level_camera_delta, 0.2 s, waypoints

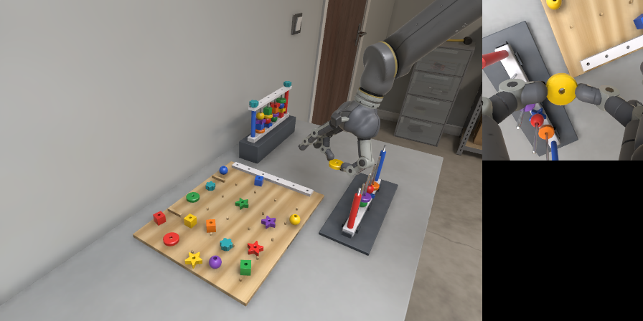R 256 436 702, -24 97 1, -52 -13 84, 31, tips 0 -29 158, 30 100 174, 0 25 160, -30 101 174. Base. Camera 595, 0 52 85, 100 -1 0

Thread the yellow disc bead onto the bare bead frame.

R592492523500495500485t500502499i500500500m500495497r500500500 B500500500
